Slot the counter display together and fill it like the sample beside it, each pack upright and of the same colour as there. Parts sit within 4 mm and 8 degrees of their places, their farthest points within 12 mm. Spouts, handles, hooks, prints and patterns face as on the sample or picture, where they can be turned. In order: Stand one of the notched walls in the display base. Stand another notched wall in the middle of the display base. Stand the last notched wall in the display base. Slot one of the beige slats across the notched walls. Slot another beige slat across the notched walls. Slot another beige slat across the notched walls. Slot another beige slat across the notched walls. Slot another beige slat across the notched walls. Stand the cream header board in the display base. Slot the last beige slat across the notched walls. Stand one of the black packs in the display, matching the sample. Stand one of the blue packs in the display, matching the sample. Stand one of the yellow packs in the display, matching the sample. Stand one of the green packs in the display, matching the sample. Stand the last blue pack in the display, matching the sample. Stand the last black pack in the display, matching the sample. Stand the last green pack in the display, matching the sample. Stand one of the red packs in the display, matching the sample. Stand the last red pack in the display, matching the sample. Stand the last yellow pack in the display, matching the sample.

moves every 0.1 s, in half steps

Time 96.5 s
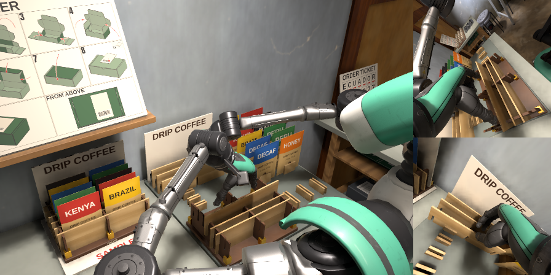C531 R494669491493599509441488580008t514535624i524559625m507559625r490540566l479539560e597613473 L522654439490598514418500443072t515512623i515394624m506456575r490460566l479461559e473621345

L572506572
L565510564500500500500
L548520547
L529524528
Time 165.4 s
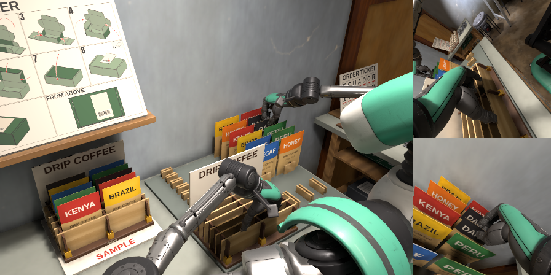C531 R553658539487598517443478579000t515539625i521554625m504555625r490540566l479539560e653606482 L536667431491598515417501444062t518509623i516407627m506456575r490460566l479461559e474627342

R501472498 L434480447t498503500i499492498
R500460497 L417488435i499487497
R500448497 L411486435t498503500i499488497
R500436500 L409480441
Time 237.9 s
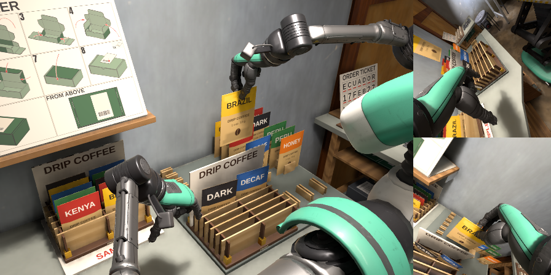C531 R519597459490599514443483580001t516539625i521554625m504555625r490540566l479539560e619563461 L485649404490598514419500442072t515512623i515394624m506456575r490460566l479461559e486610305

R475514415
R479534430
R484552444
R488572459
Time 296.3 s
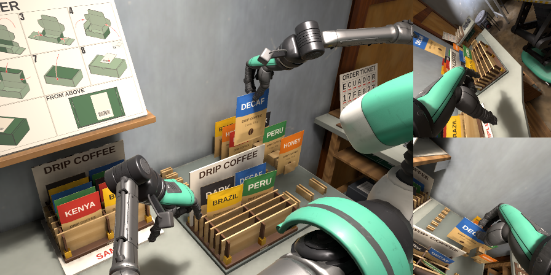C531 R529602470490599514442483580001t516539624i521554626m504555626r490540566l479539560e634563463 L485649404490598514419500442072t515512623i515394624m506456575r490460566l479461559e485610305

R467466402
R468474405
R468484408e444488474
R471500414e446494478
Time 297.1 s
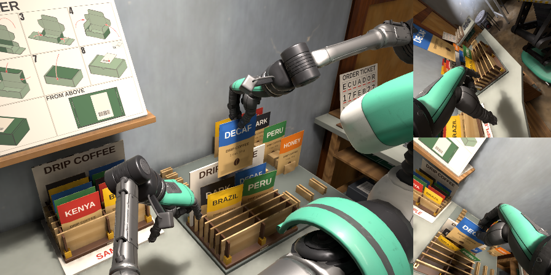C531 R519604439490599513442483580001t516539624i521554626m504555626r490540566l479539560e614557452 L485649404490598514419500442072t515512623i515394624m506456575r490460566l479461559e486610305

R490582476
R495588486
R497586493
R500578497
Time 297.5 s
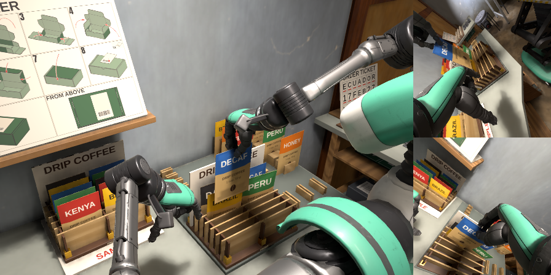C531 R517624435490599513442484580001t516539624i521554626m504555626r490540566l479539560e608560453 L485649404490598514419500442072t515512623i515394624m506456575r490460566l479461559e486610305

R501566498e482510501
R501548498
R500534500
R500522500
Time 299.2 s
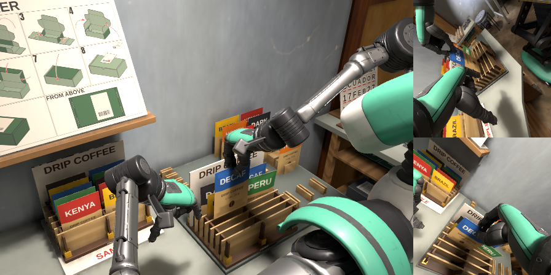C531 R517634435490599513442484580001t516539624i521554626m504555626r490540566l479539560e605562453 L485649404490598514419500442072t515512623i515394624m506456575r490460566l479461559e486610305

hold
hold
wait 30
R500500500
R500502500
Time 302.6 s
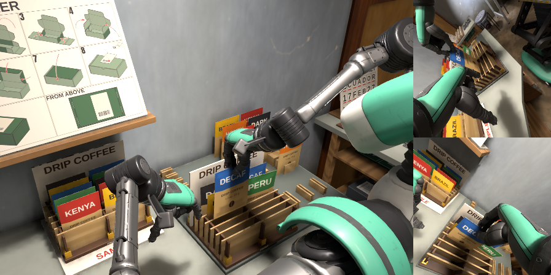C531 R517634435490599513442484580001t516539624i521554626m504555626r490540566l479539560e605562453 L485649404490598514419500442072t515512623i515394624m506456575r490460566l479461559e486610305

R502506501
R502508501500502500500
R499510502499502502500
R499510502499502502500
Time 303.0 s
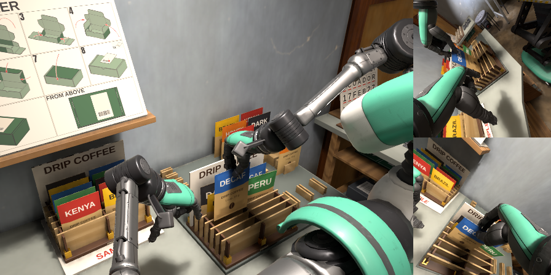C531 R517636435490599512443484580001t516539624i521554626m504555626r490540566l479539560e604563453 L485649404490598514419500442072t515512623i515394624m506456575r490460566l479461559e486610305

R500512500
R502512501500502500500
R500512500
R500508500
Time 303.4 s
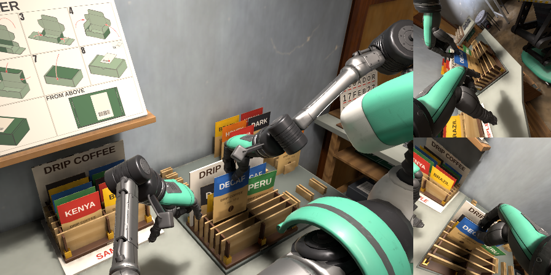C531 R517639435490599512444484581001t516539624i521554626m504555626r490540566l479539560e603564454 L485649404490598514419500442072t515512623i515394624m506456575r490460566l479461559e486610305

R500506500499500502500
hold
hold
hold
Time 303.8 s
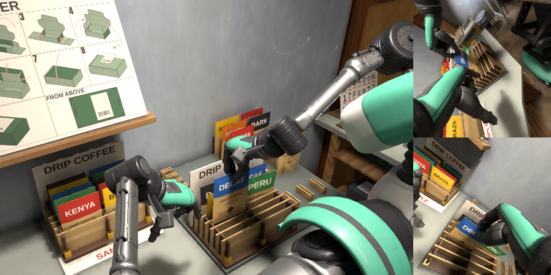C531 R517639435489599512444484581001t516539624i521554626m504555626r490540566l479539560e603564454 L485649404490598514419500442072t515512623i515394624m506456575r490460566l479461559e486610305

hold
hold
hold
hold
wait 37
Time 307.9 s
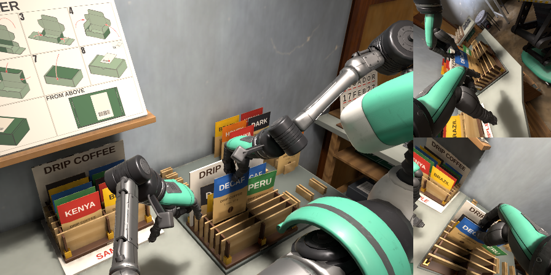C531 R517639435489599512444484581001t516539624i521554626m504555626r490540566l479539560e603564454 L485649404490598514419500442072t515512623i515394624m506456575r490460566l479461559e486610305

R501516498500504500500
R501534496500510500500
R501548496500512500500
R500548497500512500500
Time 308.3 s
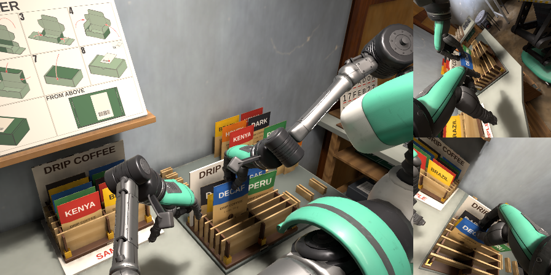C531 R517646434490599513449484584001t516539624i521554626m504555626r490540566l479539560e599566453 L485649404490598514419500442072t515512623i515394624m506456575r490460566l479461559e486610305

R500542497500508500500
R500530500
R500522500
R500516500e493514507
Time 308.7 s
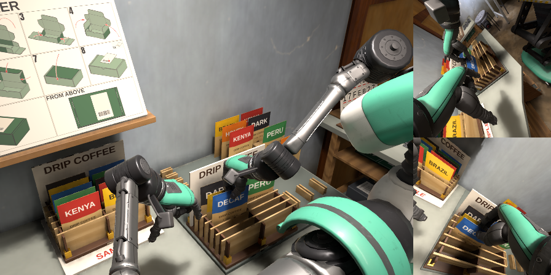C531 R517653434490599513451484586001t516539624i521554626m504555626r490540566l479539560e595568452 L485649404490598514419500442072t515512623i515394624m506456575r490460566l479461559e486610305

R500514500e493520513
R500514500e494522515
hold
hold
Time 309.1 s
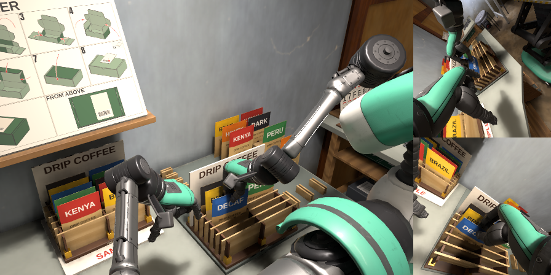C531 R517655434490599513451484586001t516539624i521554626m504555626r490540566l479539560e594572454 L485649404490598514419500442072t515512623i515394624m506456575r490460566l479461559e486610305

hold
hold
R502500501t499495500i500502500m500502499
hold
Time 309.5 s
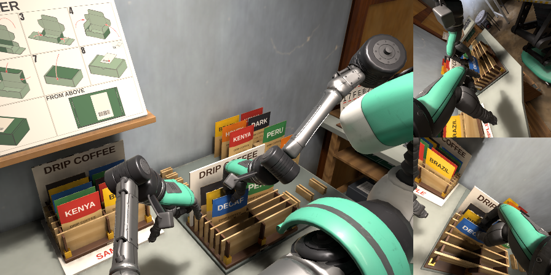C531 R517655434490599513451484586003t515537624i521555626m504556625r490540566l479539560e594572454 L485649404490598514419500442072t515512623i515394624m506456575r490460566l479461559e486610305

Ri500502500m500502500
Ri500502500
Ri500501500
hold
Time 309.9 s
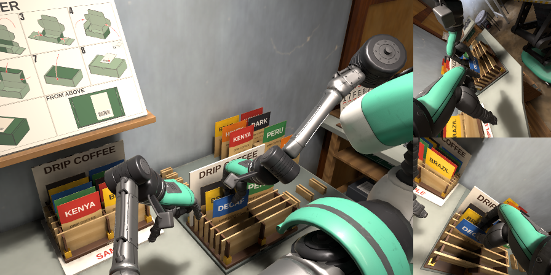C531 R517655434490599513451484586008t515534624i521557626m504557625r490540566l479539560e594572454 L485649404490598514419500442072t515512623i515394624m506456575r490460566l479461559e486610305

hold
hold
hold
R500498500
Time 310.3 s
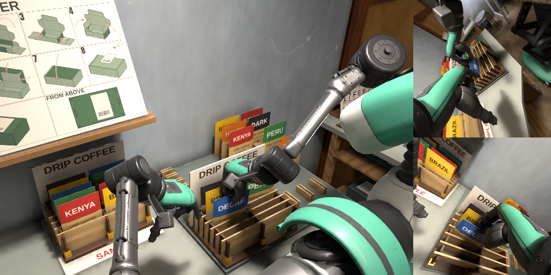C531 R517655434490599513451484586008t515534624i521557626m504557625r490540566l479539560e594572454 L485649404490598514419500442072t515512623i515394624m506456575r490460566l479461559e486610305

R500492500
R500482500
R500470500
R502458501
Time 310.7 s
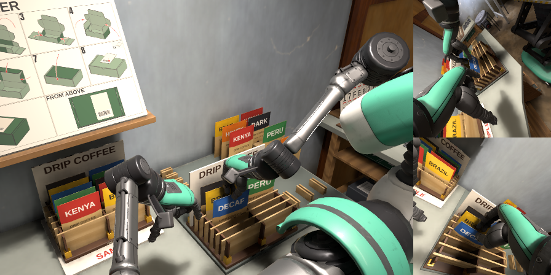C531 R517651434490599513451484586008t515534624i521557626m504557625r490540566l479539560e595571454 L485649404490598514419500442072t515512623i515394624m506456575r490460566l479461559e486610305

R502446504
R503440510
R507440527
R513444547501498498500
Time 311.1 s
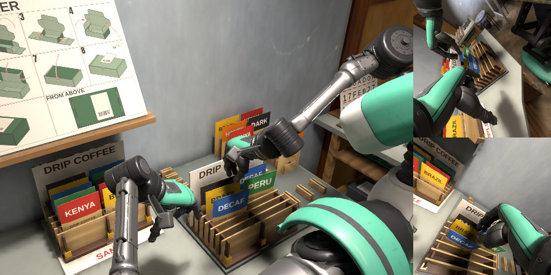C531 R518639438490599513451484586008t515534624i521557626m504557625r490540566l479539560e601567456 L485649404490598514419500442072t515512623i515394624m506456575r490460566l479461559e486610305

R522460572
R526478590500498500500
R528494604500498500500
R529502607500496500500
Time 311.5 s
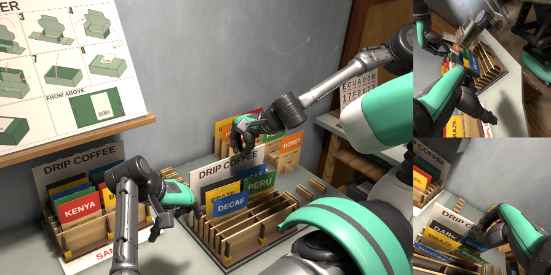C531 R523635457491599513449484585008t515534624i521557626m504557625r490540566l479539560e614568464 L485649404490598514419500442072t515512623i515394624m506456575r490460566l479461559e486610305

R529504607
R530504606500498500500e562520530
R531504607501498498500e560520526
R531504607503498500500e557522524
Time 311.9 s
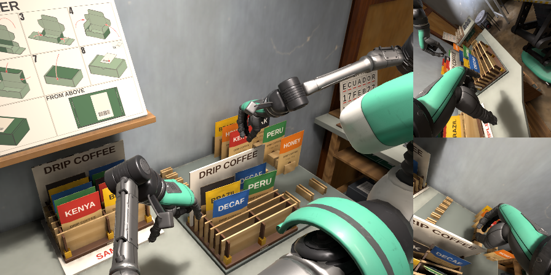C531 R528636476491599512448484584008t515534624i521557626m504557625r490540566l479539560e627572471 L485649404490598514419500442072t515512623i515394624m506456575r490460566l479461559e486610305

R528506607502496501500e554526522
R528506607
R531506607500498500500
R531504607501498498500
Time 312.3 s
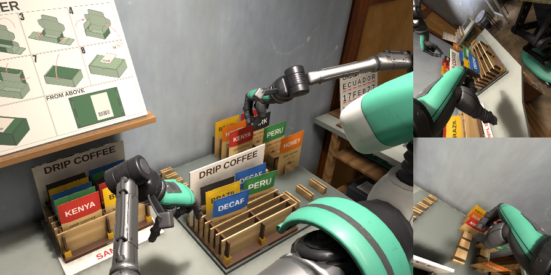C531 R535637501490599512446484582008t515534624i521557626m504557625r490540566l479539560e637578475 L485649404490598514419500442072t515512623i515394624m506456575r490460566l479461559e486610305

R531506607503498500500
R530504606502496501500
R528506607
R528504607502498501500e510518507
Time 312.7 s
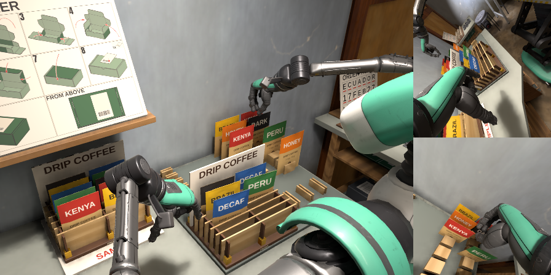C531 R540638520490599513444484581008t515534624i521557626m504557625r490540566l479539560e642584478 L485649404490598514419500442072t515512623i515394624m506456575r490460566l479461559e486610305

R530506606502498501500
R529510603
R526532590500498500500
R520554574501498498500
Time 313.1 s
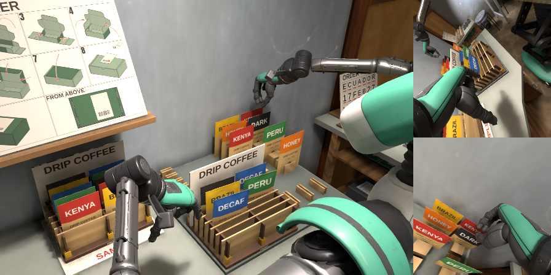C531 R546643543490599512442484580008t515534624i521557626m504557625r490540566l479539560e642589480 L485649404490598514419500442072t515512623i515394624m506456575r490460566l479461559e486610305

R511562543
R504552518
R500530503502500501500
hold
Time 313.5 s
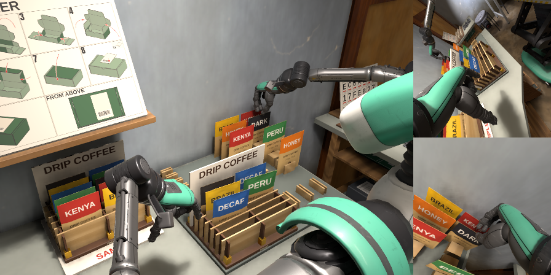C531 R547652547490599513442483580008t515534624i521557626m504557625r490540566l479539560e640594481 L485649404490598514419500442072t515512623i515394624m506456575r490460566l479461559e486610305

hold
hold
hold
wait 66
R500512500t500499500i503503500m502503500
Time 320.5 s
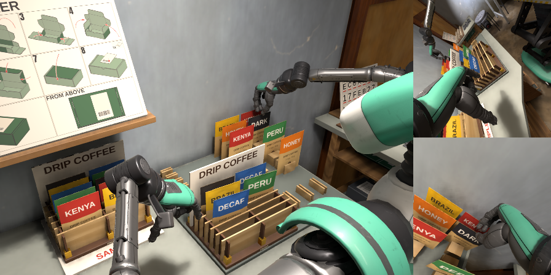C531 R547652547490599513442483580008t515534624i521557626m504557625r490540566l479539560e641594481 L485649404490598514419500442072t515512623i515394624m506456575r490460566l479461559e486610305

R501524498
R501532498
R500528500
R500518500
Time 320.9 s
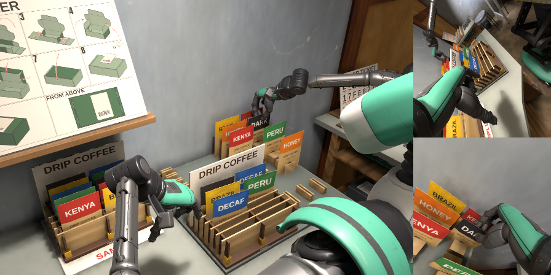C531 R547658547490599513442483580012t515533624i524560626m506560625r490540566l479539560e640596482 L485649404490598514419500442072t515512623i515394624m506456575r490460566l479461559e486610305

hold
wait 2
Rt500502501i498498500m499497500
hold
Rt500503501
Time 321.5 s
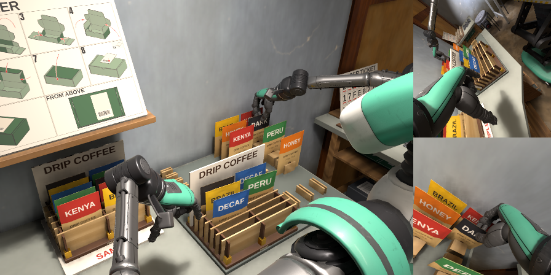C531 R547659547490599513442483580008t515535625i522559626m505558625r490540566l479539560e640596482 L485649404490598514419500442072t515512623i515394624m506456575r490460566l479461559e486610305

Rt501505500i499498500m499497500
Ri499498500m499497500
Ri499498500
Ri499498500
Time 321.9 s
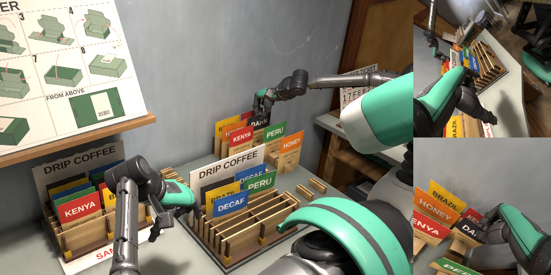C531 R547659547490599513442483580002t515539625i521557626m504555625r490540566l479539560e640596482 L485649404490598514419500442072t515512623i515394624m506456575r490460566l479461559e486610305

Ri500498500
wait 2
R500496500
R500492500
R500482500
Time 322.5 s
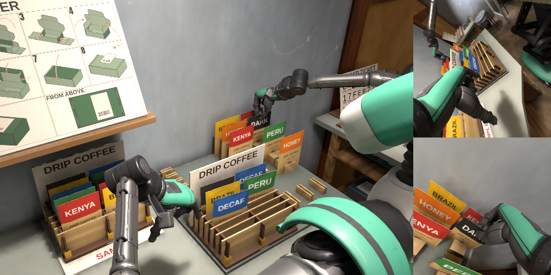C531 R547658547490599513442483580001t515539625i521555626m504555625r490540566l479539560e640596482 L485649404490598514419500442072t515512623i515394624m506456575r490460566l479461559e486610305

R501472498
R501458498e501482496
R501448498e500474493
R500432500e503476492
